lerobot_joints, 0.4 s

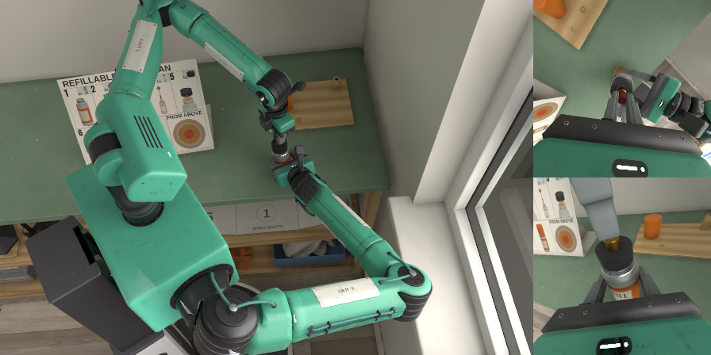R joints 68 18 -102 104 -145 15 -148, 468 192 92, 11 90 -43, 99 -13 -1, 57. L joints 110 47 -116 124 -85 73 -106, 469 195 190, 1 0 -100, 0 -100 0, 15. Torso joints 715. Base. Camera 68 -533 1327, 22 48 -85, 84 -54 -8
{"right_j1.pos": 68.4, "right_j2.pos": 18.1, "right_j3.pos": -101.9, "right_j4.pos": 104.1, "right_j5.pos": -144.5, "right_j6.pos": 15.1, "right_j7.pos": -147.6, "right_grip.pos": 51, "left_j1.pos": 109.7, "left_j2.pos": 46.8, "left_j3.pos": -115.7, "left_j4.pos": 124.2, "left_j5.pos": -85.5, "left_j6.pos": 73.4, "left_j7.pos": -106.1, "left_grip.pos": 13, "t1.pos": 714.5, "forward.pos": 0.0, "left.pos": 0.0, "turn_left.pos": 0.0}

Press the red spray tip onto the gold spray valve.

{"right_j1.pos": 68.4, "right_j2.pos": 18.2, "right_j3.pos": -101.8, "right_j4.pos": 104.1, "right_j5.pos": -144.5, "right_j6.pos": 15.0, "right_j7.pos": -147.6, "right_grip.pos": 43, "left_j1.pos": 108.6, "left_j2.pos": 46.8, "left_j3.pos": -116.2, "left_j4.pos": 124.1, "left_j5.pos": -86.8, "left_j6.pos": 72.6, "left_j7.pos": -105.9, "left_grip.pos": 0, "t1.pos": 714.5, "forward.pos": 0.0, "left.pos": 0.0, "turn_left.pos": 0.0}
